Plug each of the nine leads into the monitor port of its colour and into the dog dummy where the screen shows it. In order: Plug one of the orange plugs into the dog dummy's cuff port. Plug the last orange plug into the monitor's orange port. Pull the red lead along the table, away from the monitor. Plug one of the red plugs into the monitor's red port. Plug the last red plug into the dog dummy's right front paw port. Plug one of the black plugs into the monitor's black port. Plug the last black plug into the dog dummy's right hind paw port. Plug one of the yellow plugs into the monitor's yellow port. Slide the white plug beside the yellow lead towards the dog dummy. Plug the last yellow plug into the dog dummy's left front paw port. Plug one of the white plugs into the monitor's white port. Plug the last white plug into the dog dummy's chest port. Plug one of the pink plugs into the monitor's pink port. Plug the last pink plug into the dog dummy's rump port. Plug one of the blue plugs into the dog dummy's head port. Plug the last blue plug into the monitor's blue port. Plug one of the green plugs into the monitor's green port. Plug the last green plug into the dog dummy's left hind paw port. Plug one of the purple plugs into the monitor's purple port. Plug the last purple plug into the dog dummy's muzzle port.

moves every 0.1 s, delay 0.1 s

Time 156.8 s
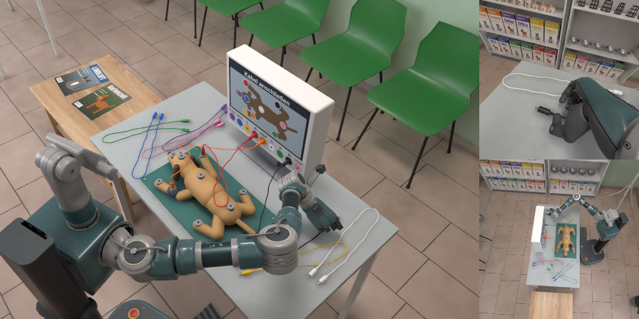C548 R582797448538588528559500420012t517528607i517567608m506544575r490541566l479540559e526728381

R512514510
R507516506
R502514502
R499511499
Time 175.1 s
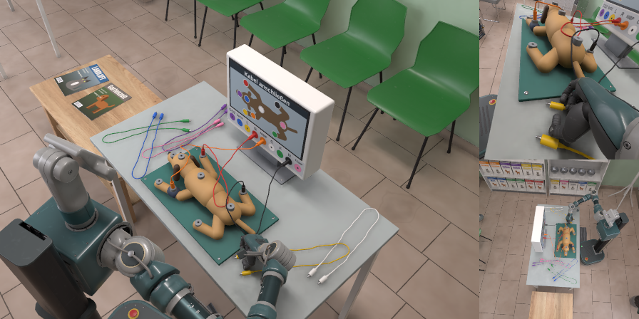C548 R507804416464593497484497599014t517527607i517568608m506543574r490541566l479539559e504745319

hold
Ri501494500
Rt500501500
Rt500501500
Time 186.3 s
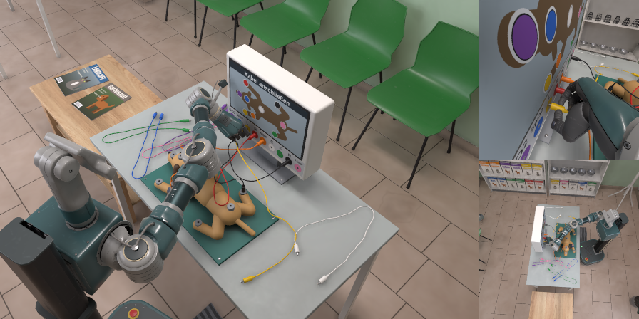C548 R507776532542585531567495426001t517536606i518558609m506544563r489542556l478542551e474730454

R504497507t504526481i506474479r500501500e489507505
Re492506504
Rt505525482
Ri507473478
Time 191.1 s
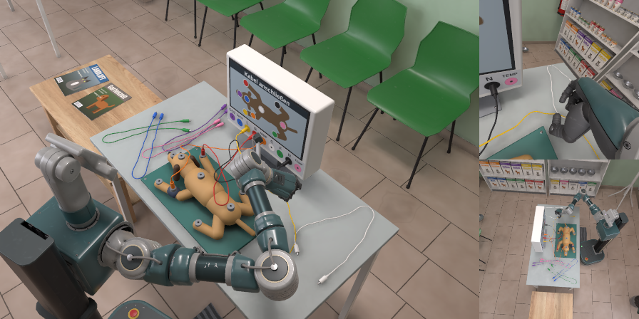C548 R539760449506595531599498487012t518528607i518567608m506543574r490540566l478539559e524723359

R521511451496488501500
R520516452496489501500
R518523455496488500500
R516530460496488500500
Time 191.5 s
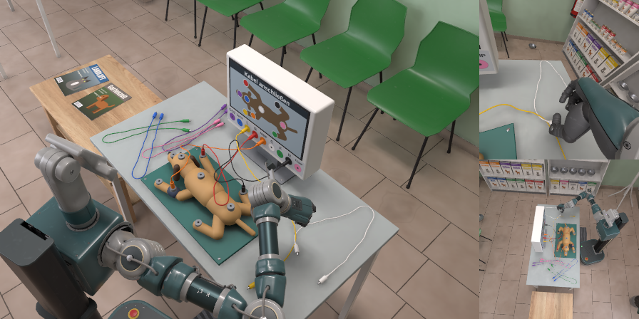C548 R549767426499597525600499506012t518528607i518567608m506543574r490540566l478539559e514739332

R512540469496488500500e476523468
R508547479496489500500e481517477
R505547487497490500500e486512485
R503541490497491499500
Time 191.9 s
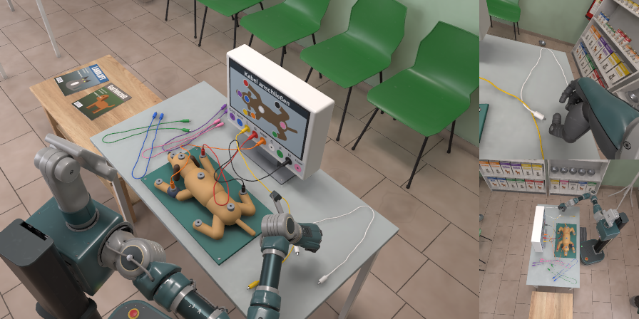C548 R553783417496598520598500521012t518528607i518567608m506543574r490540566l478539559e508745323

R501532493498493499500
R500523496499496500500
R500512499
hold
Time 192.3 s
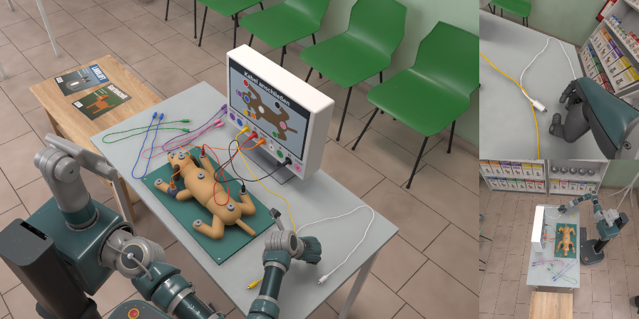C548 R554796414494598517596500529012t518528607i518567608m506543574r490540566l478539559e505746320

R499499500
hold
R498500501t500499500i500501500
R497503507
R495507514
R494512518499501499500
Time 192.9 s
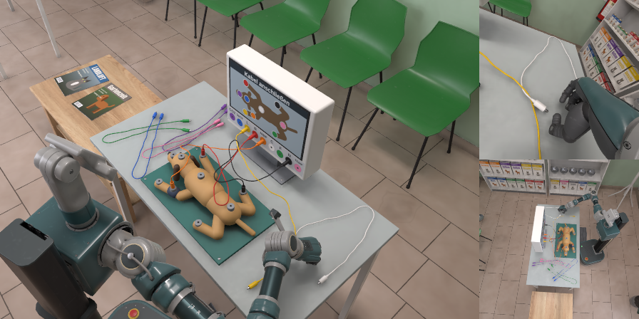C548 R553797416495598517596500529014t518527607i517568608m506543574r490540566l478539559e507745322

R494515517
R496516511500501500500
R498514503
R499511499
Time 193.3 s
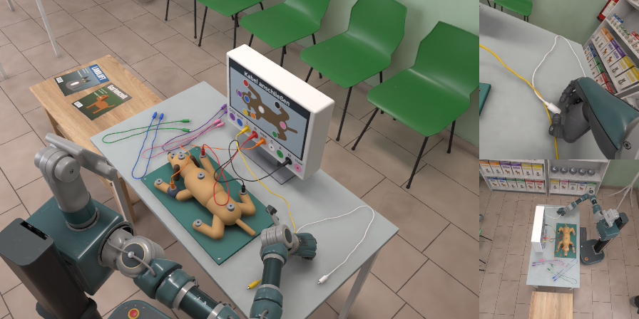C548 R552802422495599516596500528014t518527607i517568608m506543574r490540566l478539559e511742326

R498508499
R499505500
Rt499499500
Rt499499501
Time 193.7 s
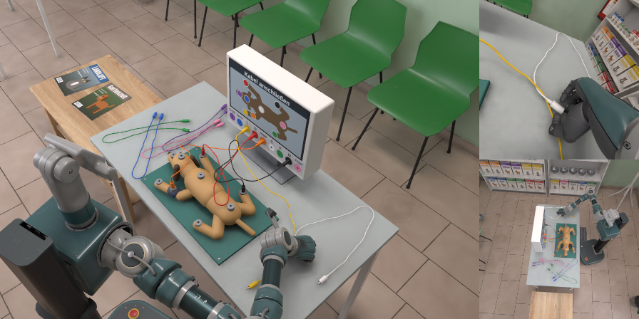C548 R552805422495598517596500528013t518527606i518568607m506543574r490540566l478539559e511742327

hold
Rt500502501i500497500
Rt499499501i500496501
Ri500496501
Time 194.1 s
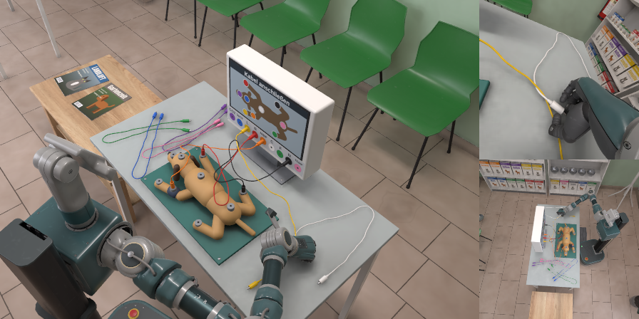C548 R552805422495598517596500528014t518527606i518567607m506543574r490540566l478539559e511742327

Ri500496501
Ri501495500
Ri501495500
Ri501495500
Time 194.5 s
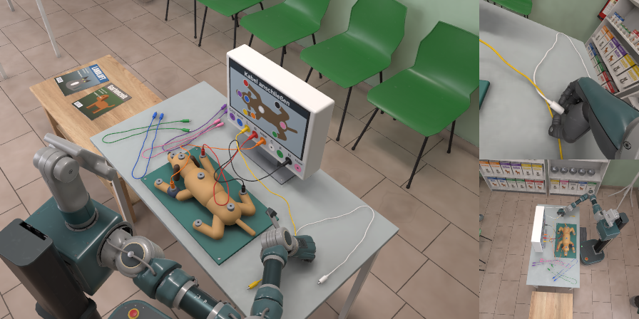C548 R552805422495598517596500528011t517526606i518560608m506543574r490540566l478539559e511742327

Ri500495500
Ri500495500
Ri500496500
Ri501496500
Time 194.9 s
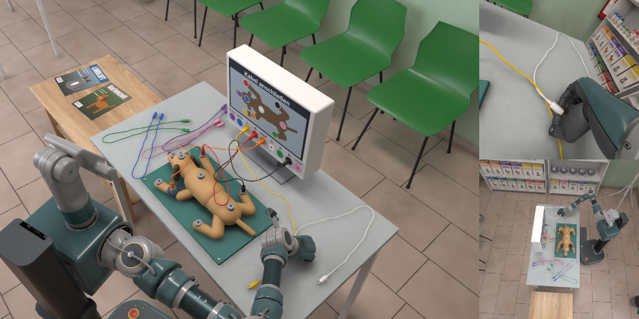C548 R552805422495598517596500528008t517526605i519555608m506543574r490540566l478539559e511742327

Rt500503500i501498499
Rt500509498i501493496m500500497r500500498l500500498
Rt501515495i502488492r500500497l501500497
Rt501514495i503487492m500500497
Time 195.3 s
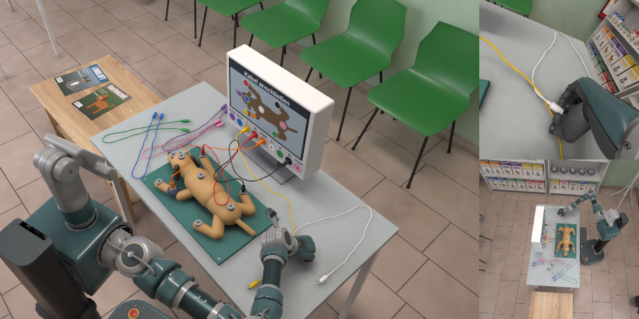C548 R552805422495598517596500528004t518530605i519554607m506544573r490540565l478539558e511742327

Rt501513494i503485491m500500497r500500497l501501497
Rt501513494m500500497r500500497
Rm500500497l500500498
Rt501513493i504483490m500500497r500500497l500500498
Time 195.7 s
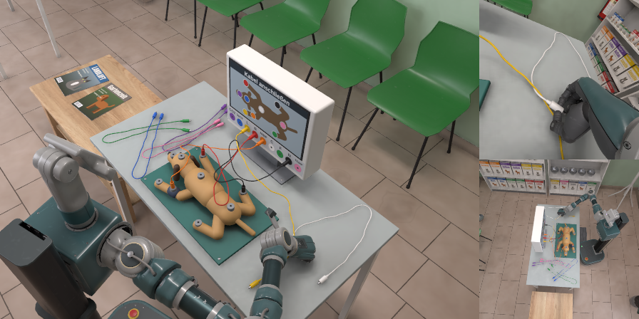C548 R552805422495598517596500528002t518533606i519555608m507544569r490540561l479540555e511742327

R500503500
R500501500m500500497r500501497l500501498
R499498500500501500500
R499496500500505500500t501513493i504482489m500500497l500501498
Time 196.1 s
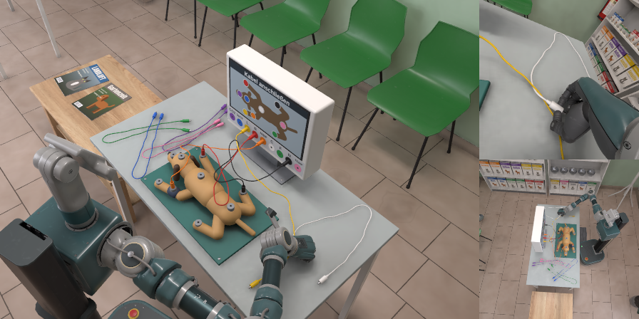C548 R552805422495598517596500528002t518533606i519555609m507544566r490541558l479541553e511742327

R498494500500510500500
R496492502500515499500t501514492m500501498r500501499l500501499
R494492502500518499500
R492494503499520500500
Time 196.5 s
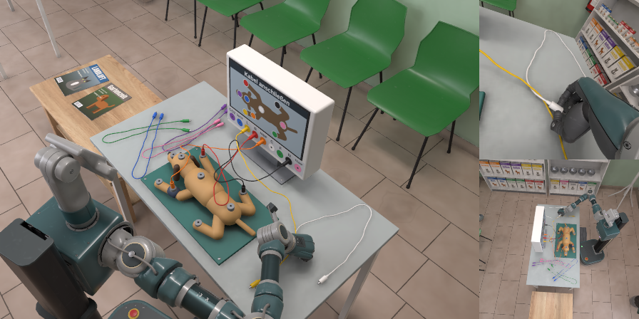C548 R551802422499598518600500509002t518533607i518555610m507544563r490542557l478542551e514740330

R492496503499520500500i504481487r499501499
R491497504499520500500
R491498504500520500500
R491499504500520499500
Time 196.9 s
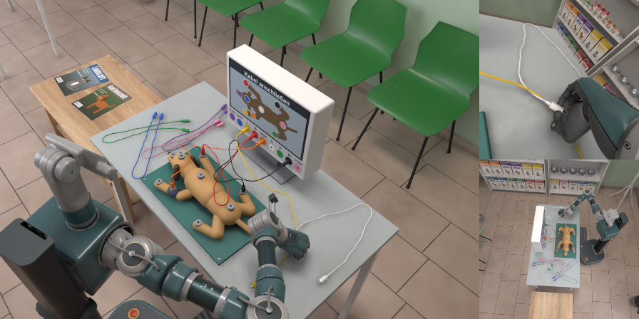C548 R548801424503598517598500480002t517533607i519555610m507545563r490542556l478542551e519736339

R492499504500519499500
R492500504499519500500
R492500504500520500500
R491499504500520500500
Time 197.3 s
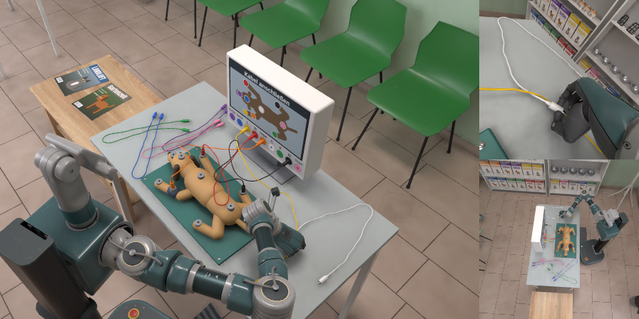C548 R545802426508598515588500453002t517533607i519555610m507545563r490542556l478542551e523733350

R491499504500520500500
R492499505500520500500
R492500505499520500500
R492501505499519500500e504494527
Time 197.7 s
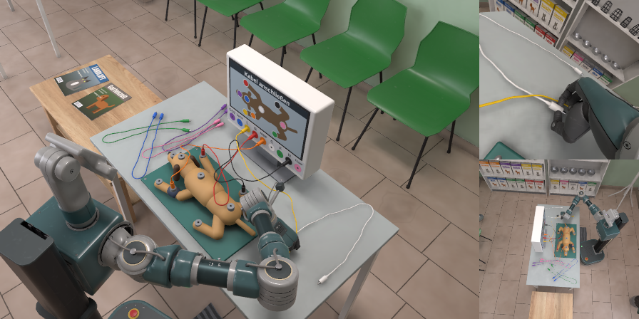C548 R543802427512598513574500432002t517533607i519555610m507545563r490542556l478542551e525732358

R492501505500519499500
R493500504500517499500
R494502503500514500500
R494507502500509500500
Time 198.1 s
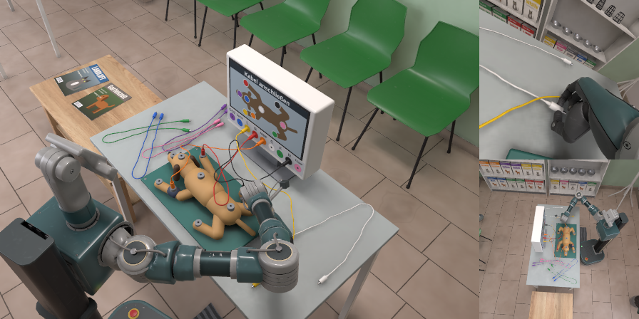C548 R540803429515598509552500415002t517533607i519555610m507545563r490542556l478542551e526730370

R494510503500504500500
hold
hold
hold
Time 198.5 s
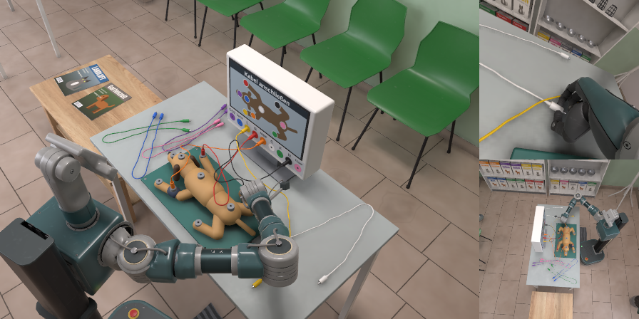C548 R538805430515598508549500413002t517533606i519555610m507545563r490542556l478542551e527731372

Rt502513493r500501500
Rt501509496i502488491m500500503r500500502l500499501
Rt501501498i500501496m500499506r500498506l501499503
Rt500495501i499510498m500501508r500498505l501498507
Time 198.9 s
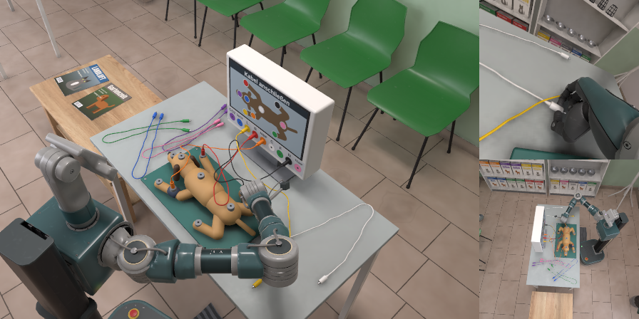C548 R538805430515598508549500413002t517533607i520556609m507544565r490542558l478541552e527731372

Rt500494500i497511499m500500506r500498507l501498506
Rt500493501i498510500m500500506
Rt500496500i499504500r500500504l500499502
Rt500499500l500500502
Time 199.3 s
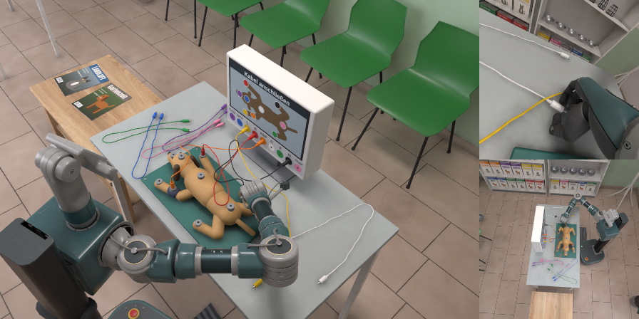C548 R538805430515598508549500413014t517527607i517568608m507544573r490540565l479539558e527731372

Ri500499500
Rt500501500i500499500
hold
hold
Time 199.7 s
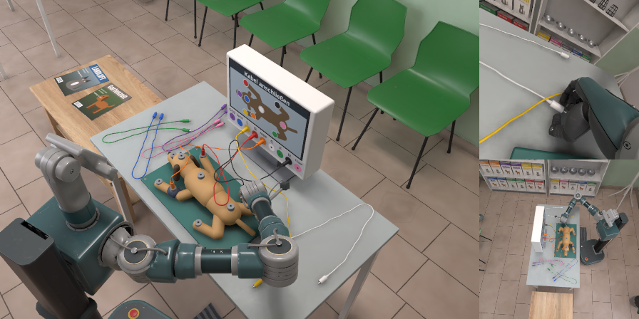C548 R538805430515598508549500413014t517527607i517567608m507544574r490540566l478539560e527731372

hold
hold
hold
R499486500
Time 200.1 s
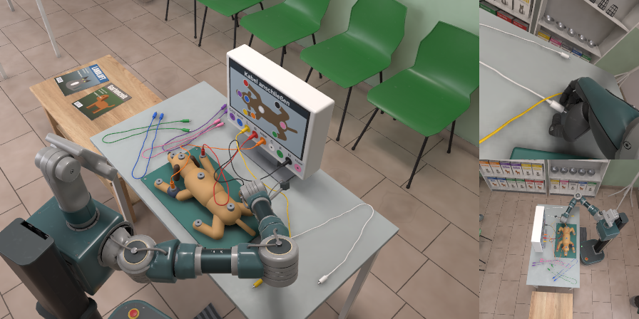C548 R538805430515598508549500413014t517527607i517567608m507544574r490540566l478539560e527731372

R498474499500502500500
R498474499501509499500
R498482499501516498500
R498486500501519497500
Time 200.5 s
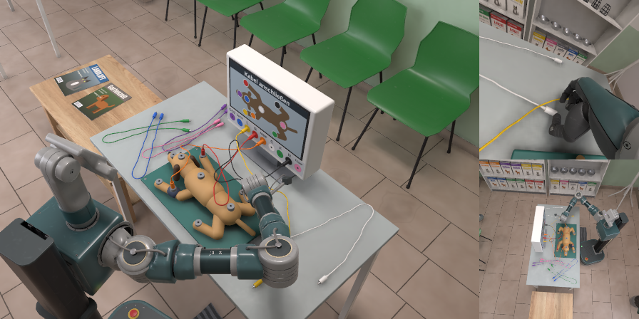C548 R538797430517598508542500409014t517527607i517567608m507544574r490540566l478539560e526729371

R497487499500520497500e500494509
R497487498500520497500e499489510
R497487497500520498500e499489507
R496488496500520498500e499492505
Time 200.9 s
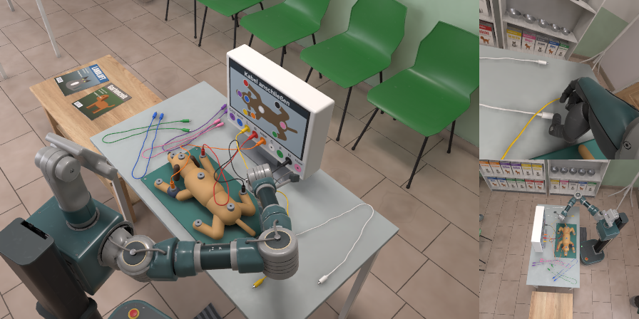C548 R538791429522598502511500401014t517527607i517567608m507544574r490540566l478539560e526725376

R496490494500520497500e499494504
R495492492500519497500e499494502
R494493491500519497500e499494499
R493495490499520498500e499494499
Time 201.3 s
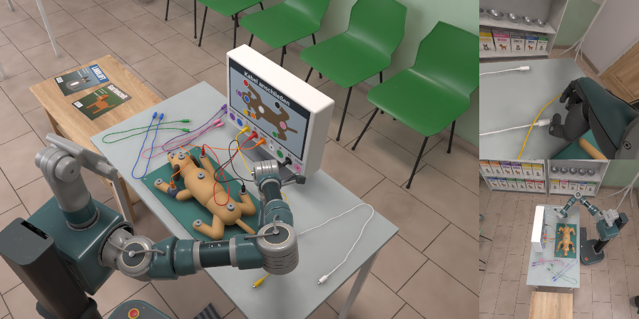C548 R536788426525597496483500401014t517527607i517567608m507544574r490540566l478539560e526722376

R493496490499520498500e499496498
R493497490499520497500e500499496
R493497489499520497500e500500494
R493498489499520498500
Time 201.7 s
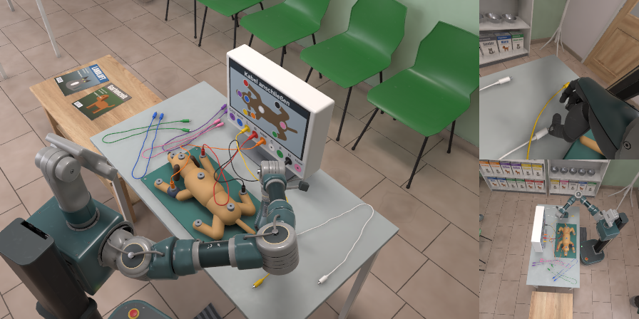C548 R534787422526596488459500409014t517527607i517567608m507544574r490540566l478539560e526721375

R493498490499519498500
R494498490499519498500
R494499490498520498500
R493500489498520498500
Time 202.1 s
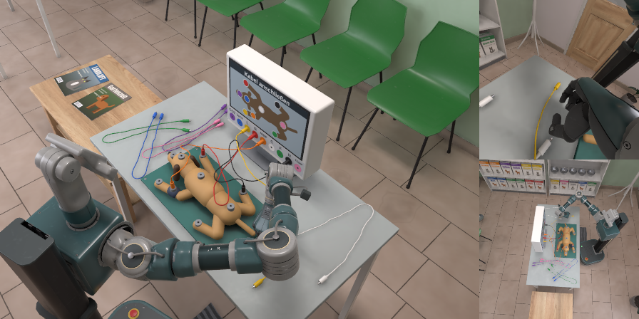C548 R532786417523595478432500427014t517527607i517567608m507544574r490540566l478539560e526722371

R493500489498520498500
R494499489498520498500
R494499490498520499500
R494500490498519499500
